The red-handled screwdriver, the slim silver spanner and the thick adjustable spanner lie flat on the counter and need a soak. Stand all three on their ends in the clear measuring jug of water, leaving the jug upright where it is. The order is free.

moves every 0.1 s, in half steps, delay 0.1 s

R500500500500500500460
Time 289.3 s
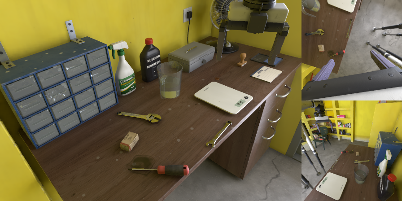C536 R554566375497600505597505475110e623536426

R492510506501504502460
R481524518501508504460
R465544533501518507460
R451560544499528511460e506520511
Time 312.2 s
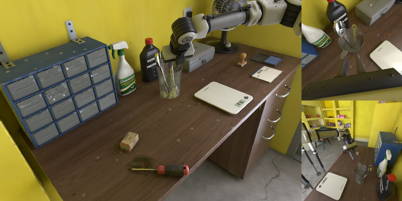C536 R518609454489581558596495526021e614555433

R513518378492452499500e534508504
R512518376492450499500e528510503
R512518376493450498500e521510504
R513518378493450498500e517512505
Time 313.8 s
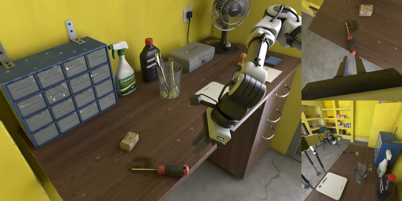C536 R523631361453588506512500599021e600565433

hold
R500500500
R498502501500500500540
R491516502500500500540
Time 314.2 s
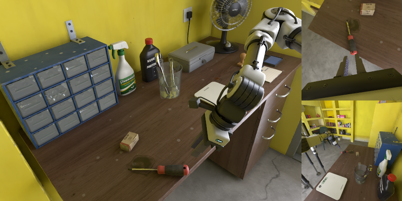C536 R523631361453588505512500599021e600566433

R480532503500500500540
R472546504500500500540
R468554505500500500540
R467558503
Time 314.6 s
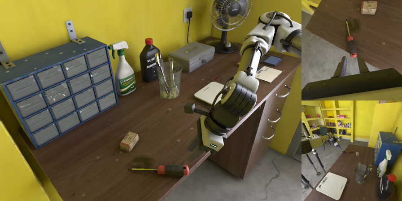C536 R520637362453588505512500599038e597569433

R468556502
R472550504
R477542503
R483530501
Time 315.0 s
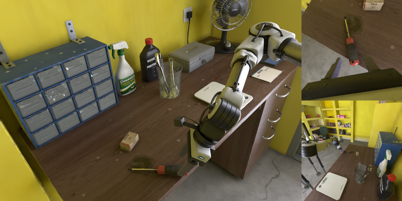C536 R513649363454588506512500599063e592577431

R490520500
R494508499
R498502501
hold
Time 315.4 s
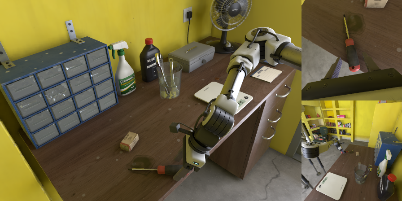C536 R510654363453588506512500599063e590580431

hold
R493514501500500500460
R488528501500500500460
R490522500500500500460
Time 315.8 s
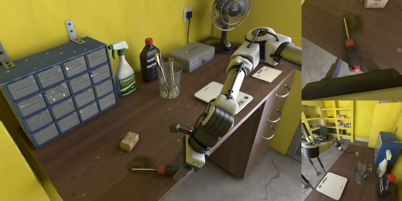C536 R509656363453588506512500599063e589582430

hold
R500500500500500500460
R501500502500500500460
R500500500500500500466
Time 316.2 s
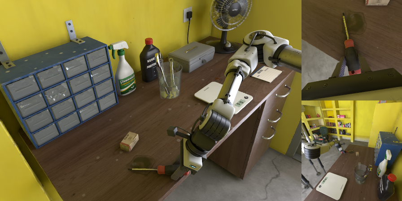C536 R509658363453588506512500599034e589583430

hold
hold
hold
hold
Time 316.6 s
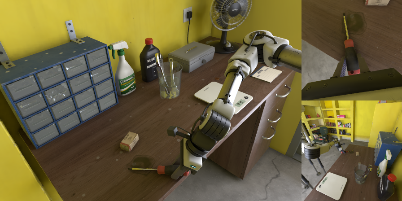C536 R509658363453588506512500599033e589583430

R500480500
R501454502
R499426506497506502500
R500408510492516503500
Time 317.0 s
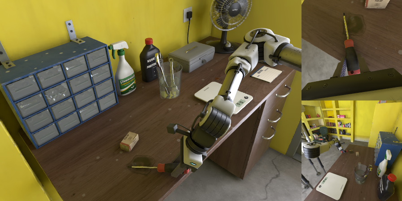C536 R509653363453588506512500599033e589580430

R499398521484530505500
R498398532478542507500e544470514
R498406542473550511500e552478515
R497414548471552512500
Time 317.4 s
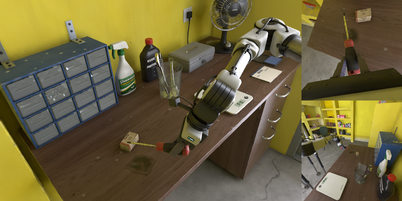C536 R509633368451587506532512594033e596572433

R496424557470554514500
R496432562469554512500
R497440564467554513500
R497446564464554513500
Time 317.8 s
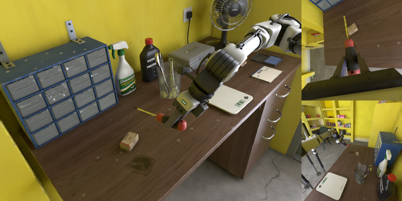C536 R508616379446584507563535570033e608572435

R496450567464554513500
R496454567464554513500
R498458568463554514500e538520503
R498462568461552515500e537520504
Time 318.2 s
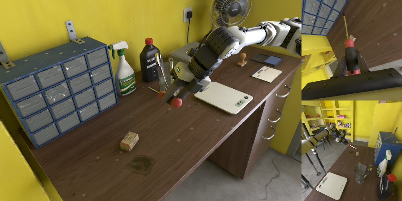C536 R508604395440580508579557523033e619578437

R498464568461552515500
R497466571461552515500
R499468572460550514500
R499468572458548515500
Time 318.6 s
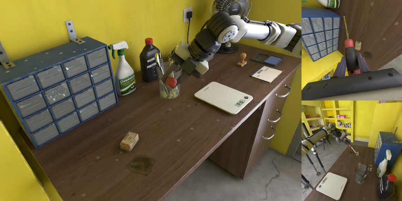C536 R508597408435576510573565480033e624582437

R497468574458548515500
R497468574457548516500e513520497
R498470575457548516500e513516497
R498470578457548516500e509516498
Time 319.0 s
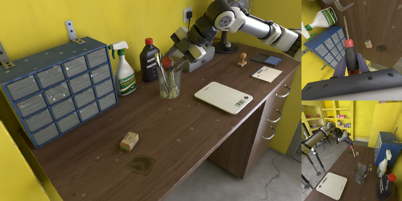C536 R507590425430571511547557433033e629589437

R498472581457546516500
R497472584456544515500
R498472588454542516500
R498474591457542516500
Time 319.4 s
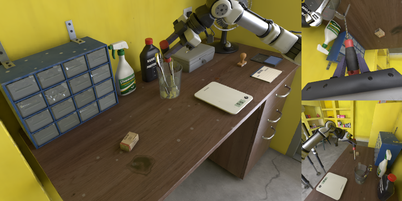C536 R507585441427567512518537409033e629591436

R498476598457540516500e494506499
R499480602460536514500e490498500
R500486600467528513500e486496501
R499494590476522511500
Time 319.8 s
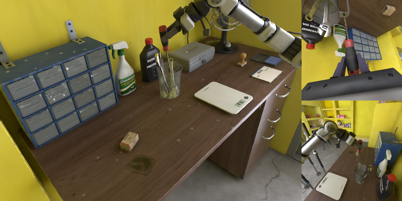C536 R507580461423562513488506401033e627593436

R500500571487512506500
R500504548
R500502526
hold
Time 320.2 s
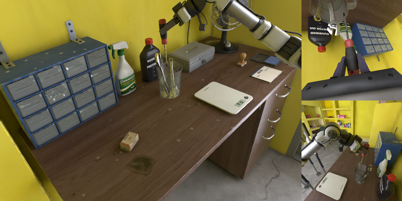C536 R507580477421560513478493403033e623592436

R500500500
hold
R500504500
R502520503499500496500
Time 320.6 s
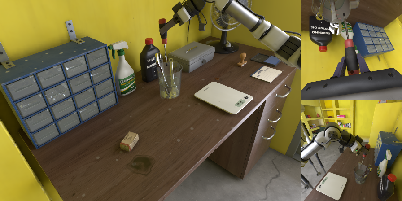C536 R507580478421560514478494403033e623592436

R504540505498500491500
R502562503498500491500
R500578500e512538493
R500584500e517550489
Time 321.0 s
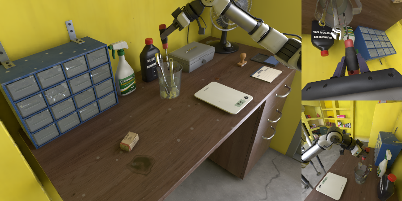C536 R508588479424564513478494403033e623595436

R502584499e516550488
R500584500e512550486
R500580500e509548485
R500570500e507540487
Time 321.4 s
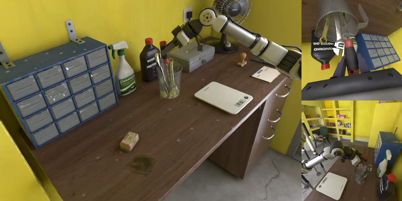C536 R508606478425564513478494403033e626605433

R500554500e507530489
R500538500
R500526500
hold
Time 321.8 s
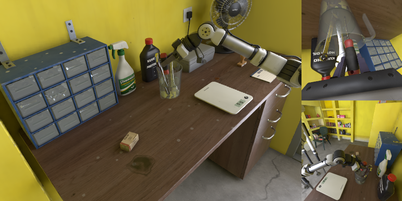C536 R508619478425564513478494403033e627613431

R500504500
hold
hold
R500500500500500500513
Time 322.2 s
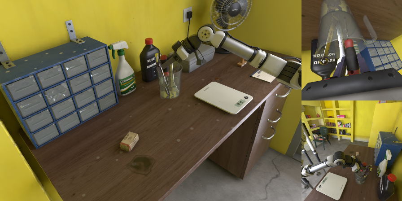C536 R508620478425564513478494403033e627614431

hold
hold
hold
hold
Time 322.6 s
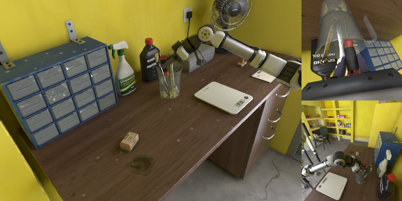C536 R508620478425564513478494403041e627614431

hold
hold
hold
R514484499500500500524
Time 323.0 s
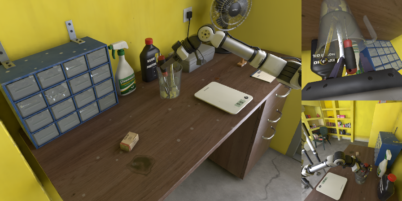C536 R508620478425564513478494403046e627614431

R529466495
R548444493
R560430489
R567422488e549470504
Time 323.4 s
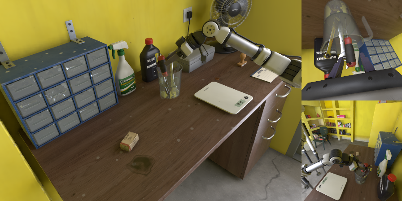C536 R513614477425564513478494403057e631612431

R570420488e549466504
R567422488e545466502
R560430489
R547446491
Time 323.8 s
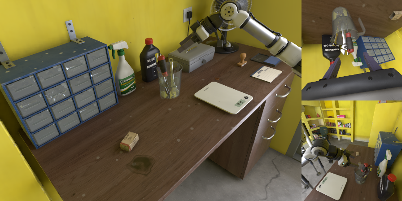C536 R529595475424564513477494403070e643604432

R532464495
R515482496
R504494499
hold
